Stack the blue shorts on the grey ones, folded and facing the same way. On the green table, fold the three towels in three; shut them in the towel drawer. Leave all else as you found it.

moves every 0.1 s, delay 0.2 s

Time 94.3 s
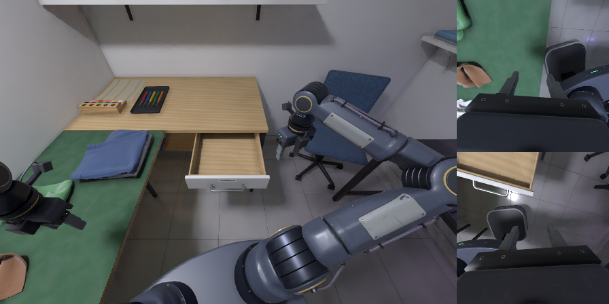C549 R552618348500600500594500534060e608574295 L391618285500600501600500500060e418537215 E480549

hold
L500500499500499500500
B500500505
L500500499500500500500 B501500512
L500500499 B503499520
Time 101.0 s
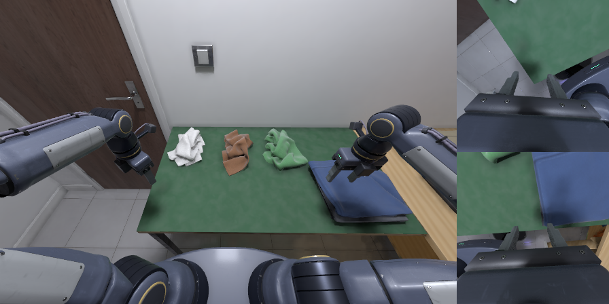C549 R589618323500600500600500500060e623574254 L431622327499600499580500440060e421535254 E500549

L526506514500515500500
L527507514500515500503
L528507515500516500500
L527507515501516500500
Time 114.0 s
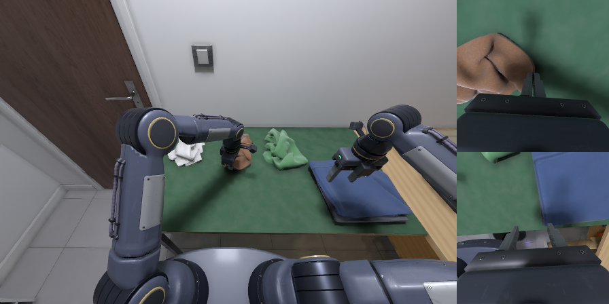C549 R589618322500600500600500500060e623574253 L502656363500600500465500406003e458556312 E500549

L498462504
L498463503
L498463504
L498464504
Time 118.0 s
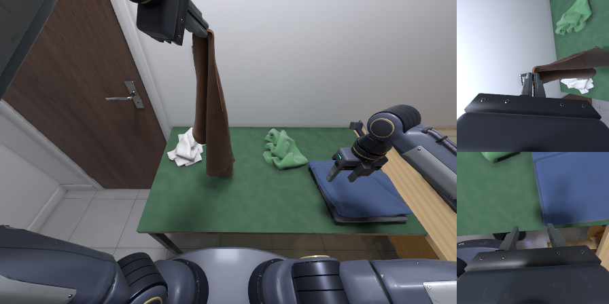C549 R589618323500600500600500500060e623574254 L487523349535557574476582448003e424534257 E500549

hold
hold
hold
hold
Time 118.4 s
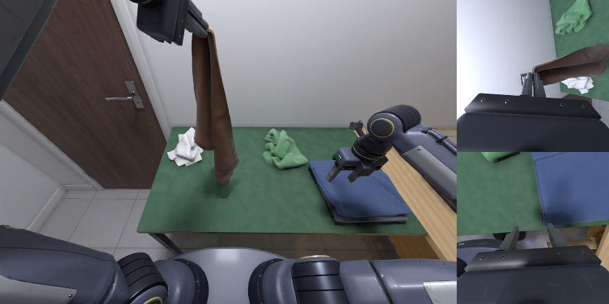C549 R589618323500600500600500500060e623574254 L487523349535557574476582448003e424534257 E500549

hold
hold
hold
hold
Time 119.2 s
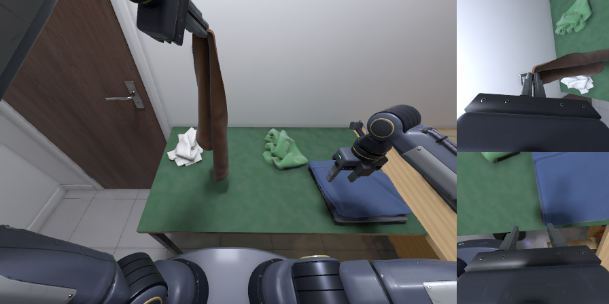C549 R589618323500600500600500500060e623574254 L487523349535557574476582448003e424534257 E500549

hold
hold
hold
hold
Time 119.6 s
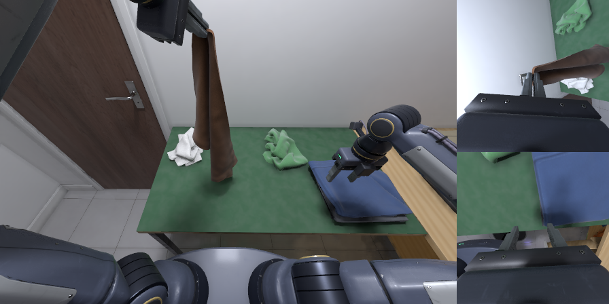C549 R589618323500600500600500500060e623574254 L487523349535557574476582448003e424534257 E500549

hold
hold
hold
hold
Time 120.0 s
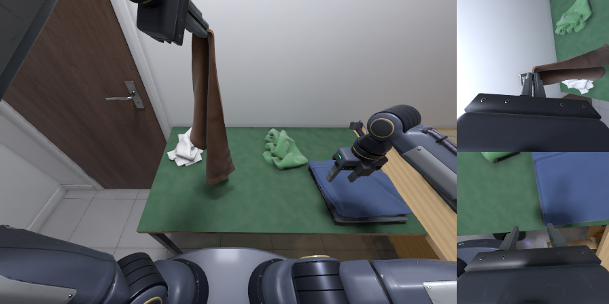C549 R589618323500600500600500500060e623574254 L487523349535557574476582448003e424534257 E500549

hold
hold
hold
hold
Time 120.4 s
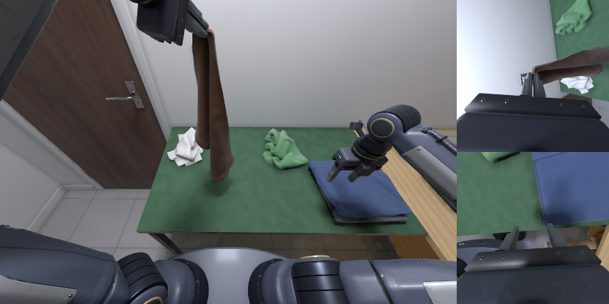C549 R589618323500600500600500500060e623574254 L487523349535557574476582448003e424534257 E500549

hold
hold
hold
hold
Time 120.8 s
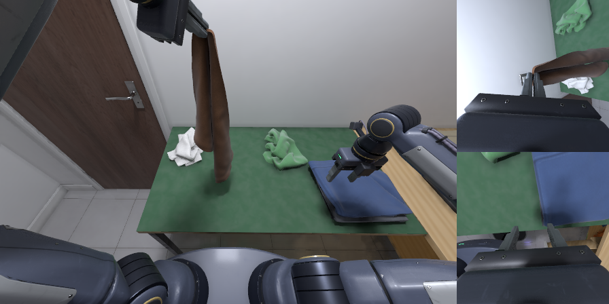C549 R589618323500600500600500500060e623574254 L487523349535557574476582448003e424534257 E500549

hold
hold
hold
hold
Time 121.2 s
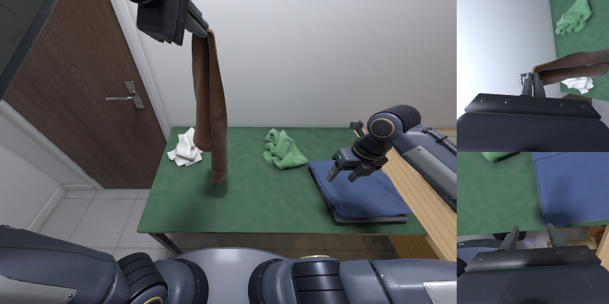C549 R589618323500600500600500500060e623574254 L487523349535557574476582448003e424534257 E500549

hold
hold
hold
hold
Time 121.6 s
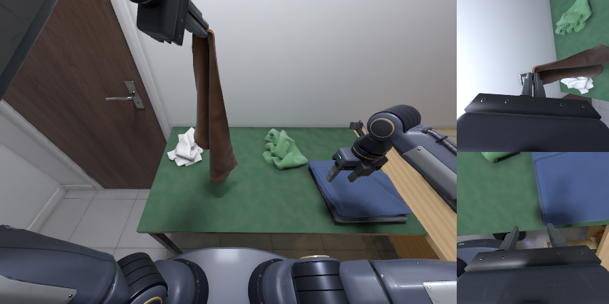C549 R589618323500600500600500500060e623574254 L487523349535557574476582448003e424534257 E500549

hold
hold
hold
hold
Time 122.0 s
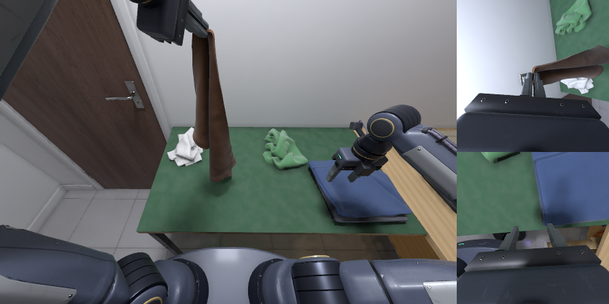C549 R589618323500600500600500500060e623574254 L487523349535557574476582448003e424534257 E500549

hold
hold
hold
hold
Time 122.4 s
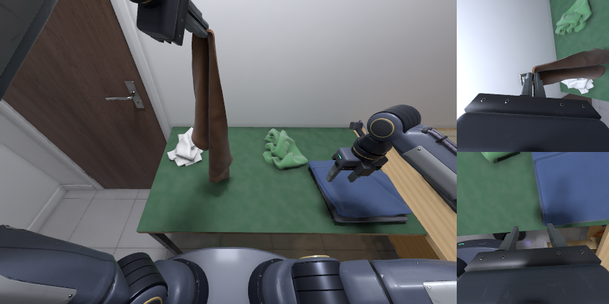C549 R589618323500600500600500500060e623574254 L487523349535557574476582448003e424534257 E500549

hold
hold
hold
hold
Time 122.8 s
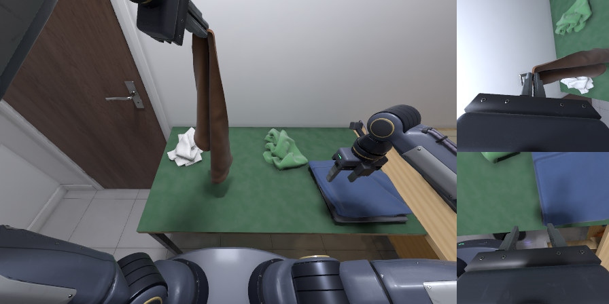C549 R589618323500600500600500500060e623574254 L487523349535557574476582448003e424534257 E500549

hold
hold
hold
hold
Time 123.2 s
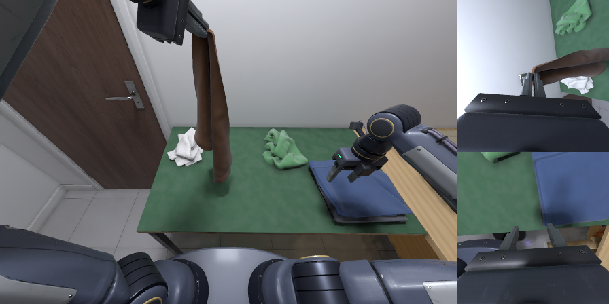C549 R589618323500600500600500500060e623574254 L487523349535557574476582448003e424534257 E500549

hold
hold
hold
hold
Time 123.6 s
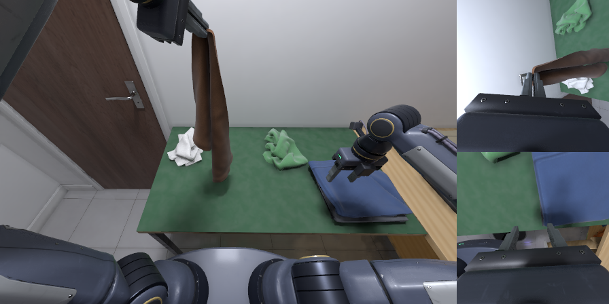C549 R589618323500600500600500500060e623574254 L487523349535557574476582448003e424534257 E500549

hold
hold
hold
hold
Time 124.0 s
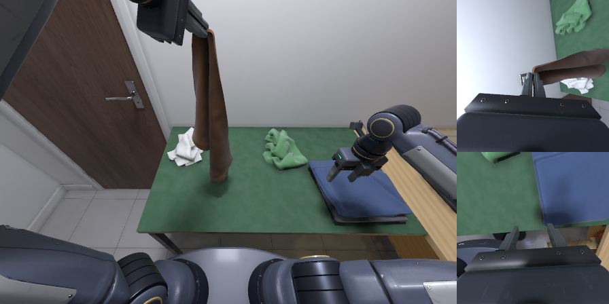C549 R589618323500600500600500500060e623574254 L487523349535557574476582448003e424534257 E500549

hold
hold
hold
hold
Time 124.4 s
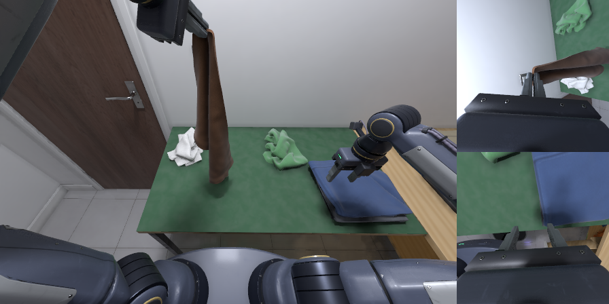C549 R589618323500600500600500500060e623574254 L487523349535557574476582448003e424534257 E500549

hold
hold
hold
hold
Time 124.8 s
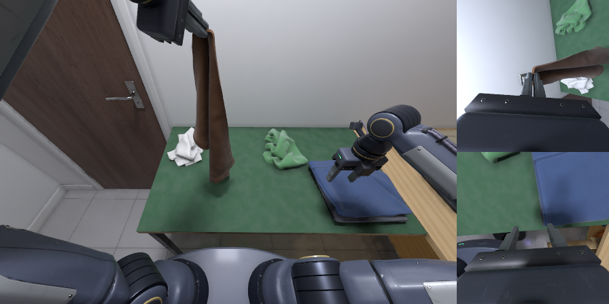C549 R589618323500600500600500500060e623574254 L487523349535557574476582448003e424534257 E500549

hold
hold
hold
hold
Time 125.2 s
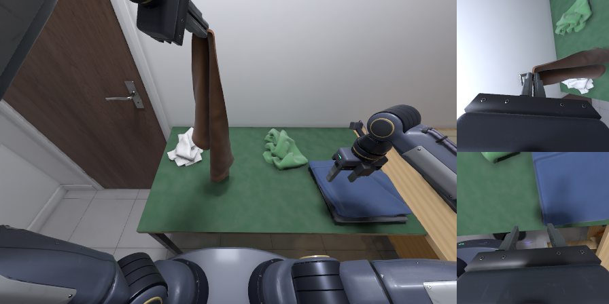C549 R589618323500600500600500500060e623574254 L487523349535557574476582448003e424534257 E500549

hold
hold
hold
hold
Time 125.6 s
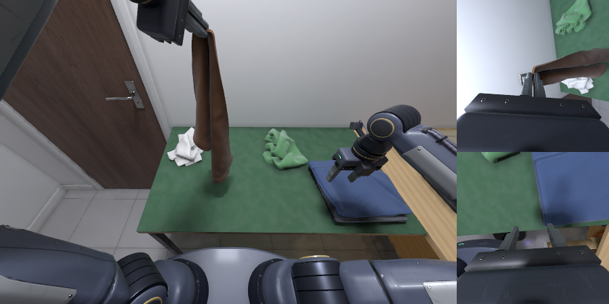C549 R589618323500600500600500500060e623574254 L487523349535557574476582448003e424534257 E500549

hold
hold
hold
hold
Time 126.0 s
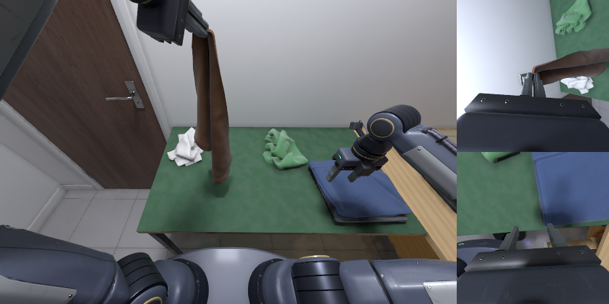C549 R589618323500600500600500500060e623574254 L487523349535557574476582448003e424534257 E500549

hold
hold
hold
hold
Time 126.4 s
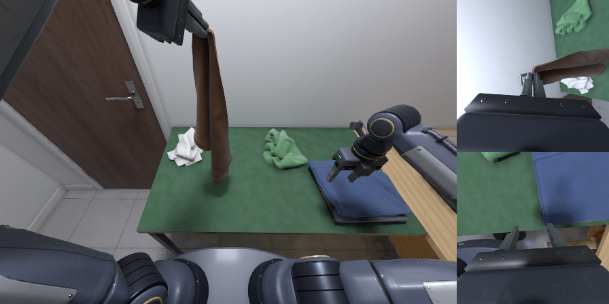C549 R589618323500600500600500500060e623574254 L487523349535557574476582448003e424534257 E500549

hold
hold
hold
hold
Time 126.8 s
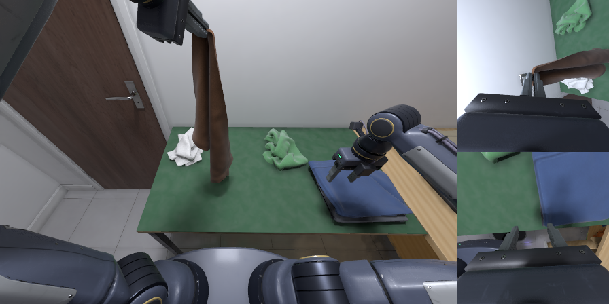C549 R589618323500600500600500500060e623574254 L487523349535557574476582448003e424534257 E500549

hold
hold
hold
hold
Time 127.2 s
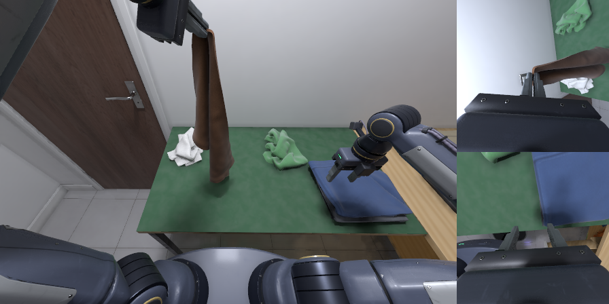C549 R589618323500600500600500500060e623574254 L487523349535557574476582448003e424534257 E500549

hold
hold
hold
hold
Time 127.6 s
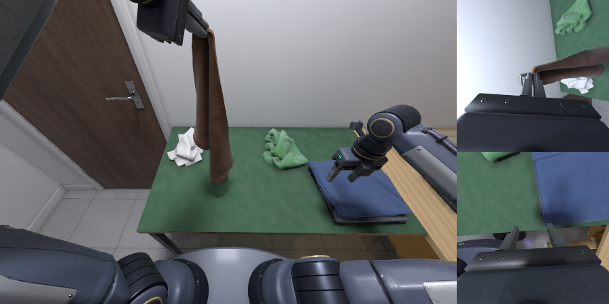C549 R589618323500600500600500500060e623574254 L487523349535557574476582448003e424534257 E500549

hold
hold
hold
hold
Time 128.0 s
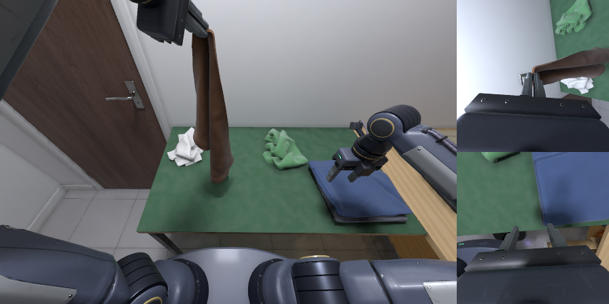C549 R589618323500600500600500500060e623574254 L487523349535557574476582448003e424534257 E500549

hold
hold
hold
hold
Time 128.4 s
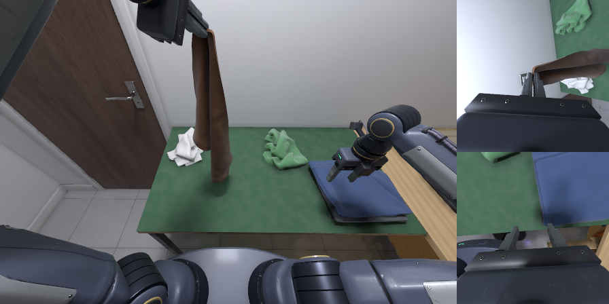C549 R589618323500600500600500500060e623574254 L487523349535557574476582448003e424534257 E500549

hold
hold
hold
hold
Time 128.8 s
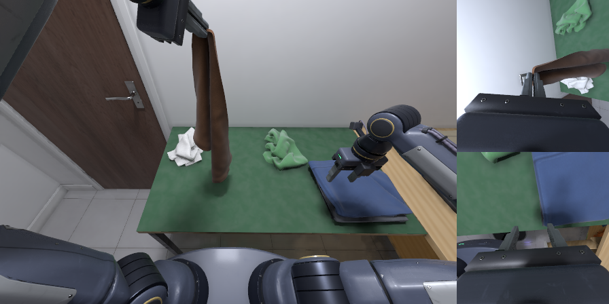C549 R589618323500600500600500500060e623574254 L487523349535557574476582448003e424534257 E500549

hold
hold
hold
hold
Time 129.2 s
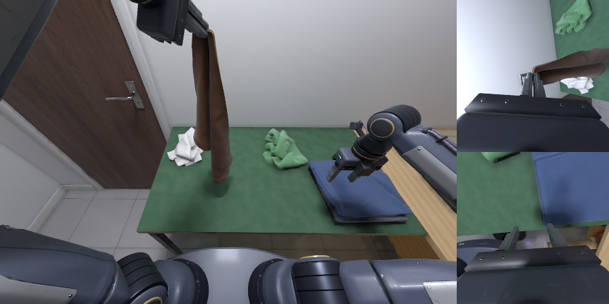C549 R589618323500600500600500500060e623574254 L487523349535557574476582448003e424534257 E500549

hold
hold
hold
hold
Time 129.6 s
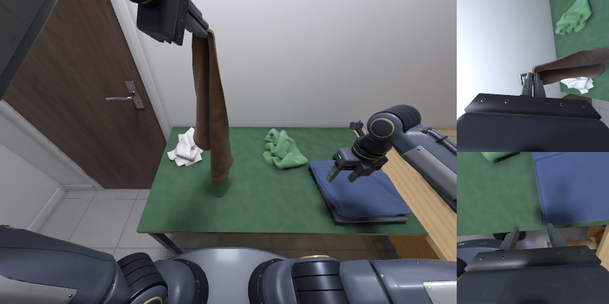C549 R589618323500600500600500500060e623574254 L487523349535557574476582448003e424534257 E500549

hold
hold
hold
hold
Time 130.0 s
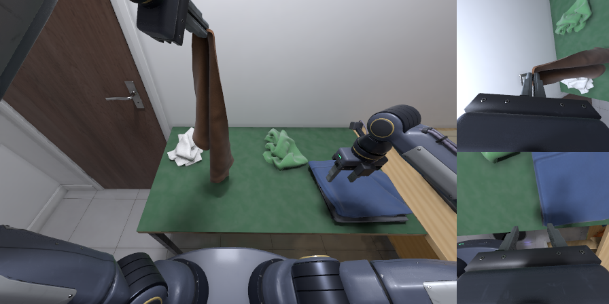C549 R589618323500600500600500500060e623574254 L487523349535557574476582448003e424534257 E500549

hold
R497498499502496502500e498497495 L498499496496495497500
R495496499503492503500e497495490 L496499494492491493500
R494495499504490504500e500500491 L496499493491490492500
R494495499504490504500 L495499493491490492500
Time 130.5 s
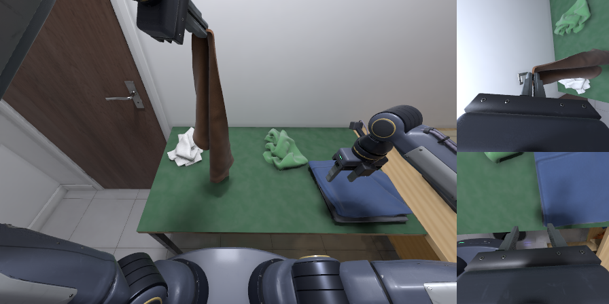C549 R589618323499600501600501502060e623573253 L486523349534558574478581446003e425534258 E500549

R494495499504490505500 L496499493490489492500
R494496498504490505500 L496499493489489492500
R494496499504491504500 L496499493489489492500
R494495499504491504500e503505495 L496500493490489491500
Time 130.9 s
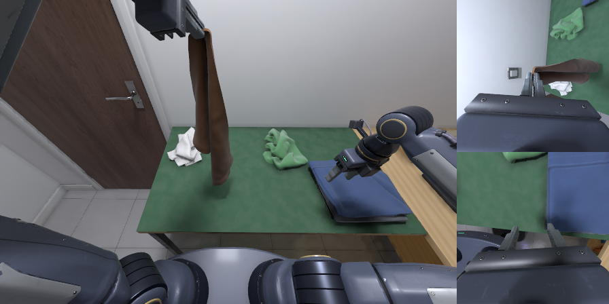C549 R586615323491599507598508519060e624575250 L485523346530566569499573431003e427534260 E500549

R494495499504490504500e500499492 L496500493490489491500
R494495498504490504500e501503493 L496499493490489492500
R493495498504491504500 L496499493490490492500
R494495499504491505500 L497500493490489492500
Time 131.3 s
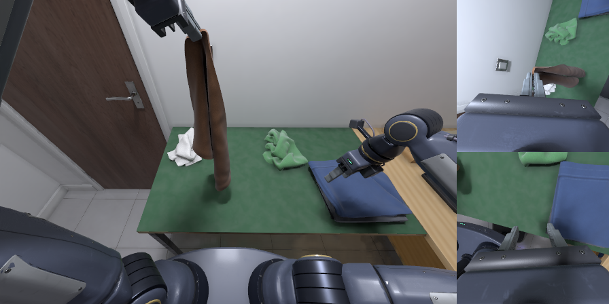C549 R584614323484598511594512533060e625578248 L484523344528572563520560423003e429533262 E500549

R492495499505492505500 L496499494492488491500
R490496498506493505500 L496499496493486490500
R489496498507494505500 L496499496494485490500
R489495499507494506500 L497500496494486491500
